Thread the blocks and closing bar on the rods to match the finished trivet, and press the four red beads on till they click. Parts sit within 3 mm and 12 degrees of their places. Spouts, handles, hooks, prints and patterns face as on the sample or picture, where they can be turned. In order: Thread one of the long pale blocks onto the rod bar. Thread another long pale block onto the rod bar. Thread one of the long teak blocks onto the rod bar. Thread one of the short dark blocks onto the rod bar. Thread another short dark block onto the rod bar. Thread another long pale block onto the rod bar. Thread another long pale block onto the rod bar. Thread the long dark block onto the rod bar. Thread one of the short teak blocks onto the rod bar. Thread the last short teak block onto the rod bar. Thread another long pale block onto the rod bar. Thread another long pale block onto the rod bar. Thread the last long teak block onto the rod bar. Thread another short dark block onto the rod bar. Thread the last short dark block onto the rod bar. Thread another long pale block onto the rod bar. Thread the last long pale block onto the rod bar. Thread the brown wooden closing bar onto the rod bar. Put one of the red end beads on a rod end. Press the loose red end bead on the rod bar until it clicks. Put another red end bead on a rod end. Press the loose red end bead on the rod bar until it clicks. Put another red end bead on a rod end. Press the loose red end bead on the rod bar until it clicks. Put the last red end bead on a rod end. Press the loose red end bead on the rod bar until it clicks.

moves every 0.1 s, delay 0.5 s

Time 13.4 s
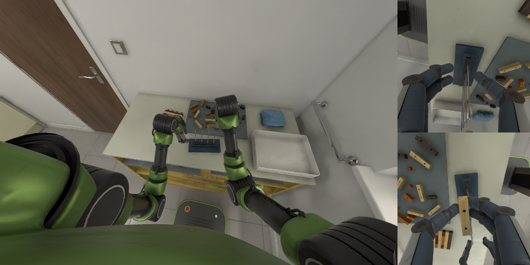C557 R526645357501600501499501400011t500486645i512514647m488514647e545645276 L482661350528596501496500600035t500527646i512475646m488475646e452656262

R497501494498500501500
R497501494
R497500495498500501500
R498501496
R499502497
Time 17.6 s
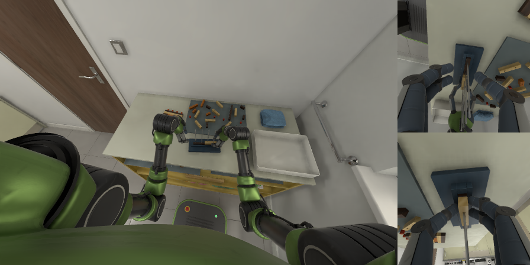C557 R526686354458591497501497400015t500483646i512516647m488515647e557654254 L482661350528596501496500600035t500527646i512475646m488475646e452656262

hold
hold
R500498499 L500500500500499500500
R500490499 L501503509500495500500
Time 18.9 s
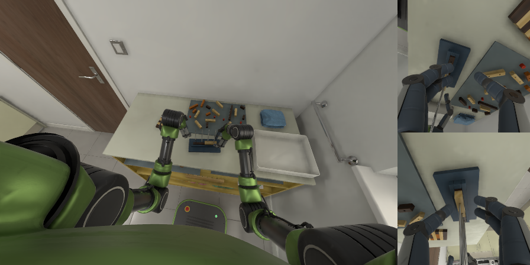C557 R532677350462593500495498400034t500474646i512525647m488525647e558655251 L484667367525597507469501595035t500527646i512475646m488475646e455655273

R554480456496515485500 L516523560498468503500
R552481458495514486500 L516521557498469502500
R543484465495512488500 L512517546499474502500
R532488474496509491500 L509512534500481501500
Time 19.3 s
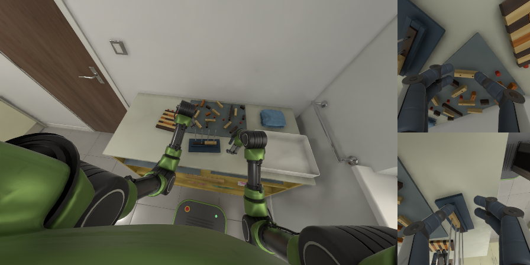C557 R551669335478598504476499403034t500474646i512525647m488525647e558656240 L488676389517598513436501576035t500527646i512475646m488475646e462649291

R518493484 L505506518500489501500
hold
hold
L499499499
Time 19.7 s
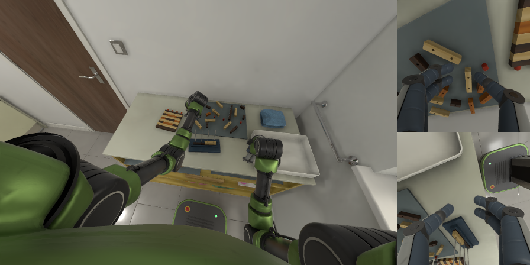C557 R570663321495600502459500409034t500474646i512525647m488525647e558656233 L493684409509598515412501548035t500527646i512475646m488475646e472635312

hold
hold
hold
hold
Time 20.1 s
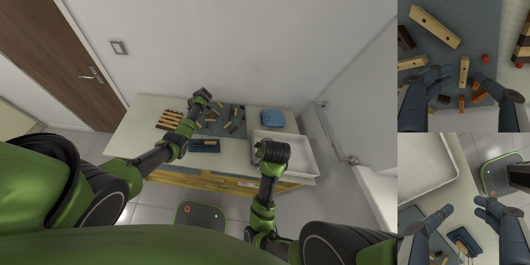C557 R575661317500600500456500410034t500474646i512525647m488525647e558656232 L494685414506599516408500539035t500527646i512475646m488475646e475629318

R499500500 L499499499
hold
hold
R499499499
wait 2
L500506499t500495500i500504501m500504501
L500513499
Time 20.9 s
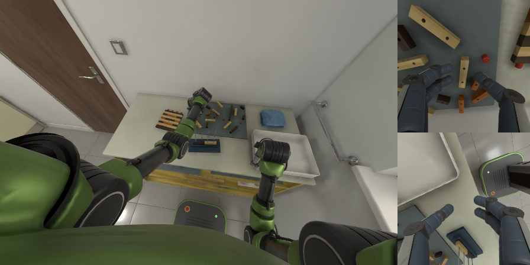C557 R575661317500600500456500410034t500474646i512525647m488525647e558656232 L494686414507599516408500539035t500527646i512475646m488475646e475629318

L499516499t500495500i500505500m500505500
L499515499501501499500t500495500i500506500m500506500
L499510499t500495500i500506500m500506500
L499506498t500495500i500506500m500506500
L500502499500500500500t500495500i500506500m500506500
Lt500495500i500506500m500506500
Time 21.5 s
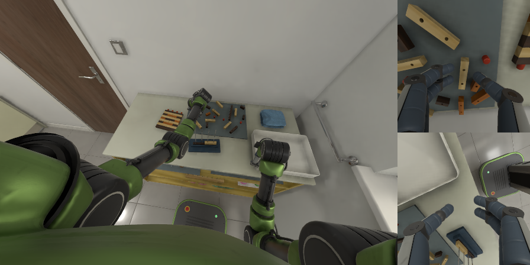C557 R575661317500600500456500410034t500474646i512525647m488525647e558656232 L494688414506599516408500539028t500523646i512477647m488477647e475629318

L500499499t500497500i500506500m500506500
Lt500497499i500502499m500502499
Lt500495498i500503498m500503498
hold
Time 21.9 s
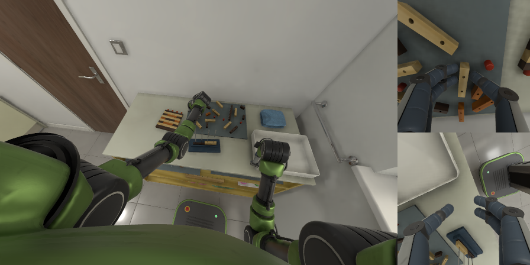C557 R575661317500600500456500410034t500474646i512525647m488525647e558656232 L494692414507598516408500540016t500517646i512484647m488484647e475629318

Lt500495498
L499497499
L499488499
L500476497
L500459490500505500500
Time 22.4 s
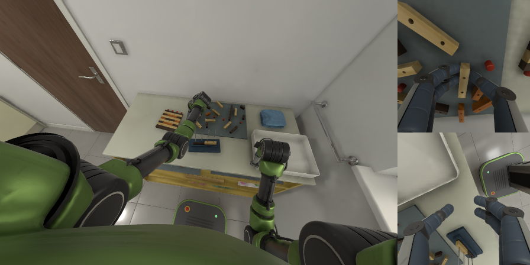C557 R575661317500600500456500410034t500474646i512525647m488525647e558656232 L494692414507598516408500540012t500515646i512486647m488486647e475629318

L500448479500510500500
L499444464500517500500
L499447452500523500500
L499451444500527500500
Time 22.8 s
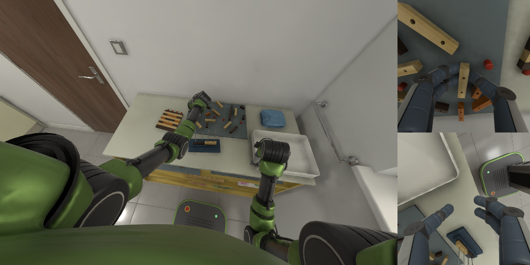C557 R575661317500600500456500410034t500474646i512525647m488525647e558656232 L494689414507598516408500540012t500515646i512486647m488486647e474629317

L499453442500529500500
L499455441500530500500
L499457440500531500500
L499459439500532500500
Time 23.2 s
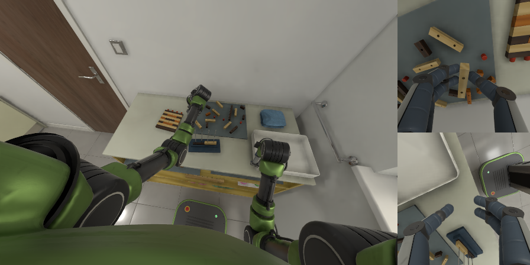C557 R575661317500600500456500410034t500474646i512525647m488525647e558656232 L494671404510598515417500555012t500515646i512486647m488486647e472638308

L499462437500533500500
L499469435499534500500
L500478436499535500500
L500491446499531501500
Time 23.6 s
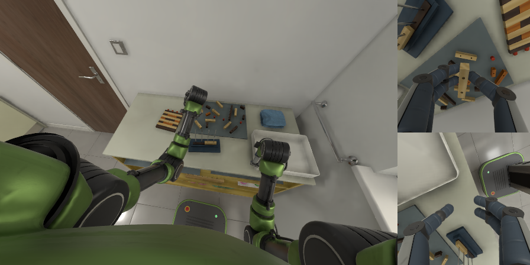C557 R575661317500600500456500410034t500474646i512525647m488525647e558656233 L495654383515598511441500581012t500515646i512486647m488486647e468646296

L500502460499525501500
L500506477499515500500
hold
hold
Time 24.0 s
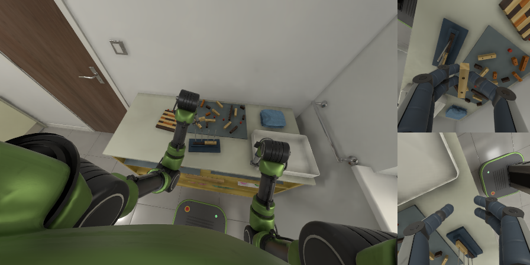C557 R575661318500600500456500410034t500474646i512525647m488525647e558656233 L495643361518598505478499598012t500515645i512486647m488486647e464650287

hold
hold
hold
L499500501
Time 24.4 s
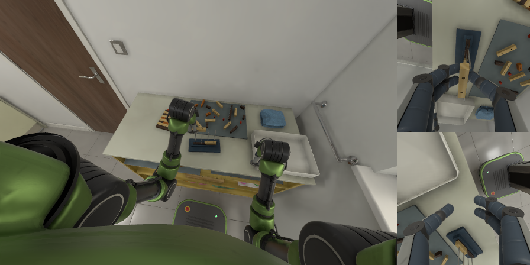C557 R575661318500600500456500410034t500474646i512525647m488525647e558656233 L495644351518598501500499600012t500515645i512486647m488486647e461653281

L499500503
L499501504499500500500
L500501505
L500501505
L500501504
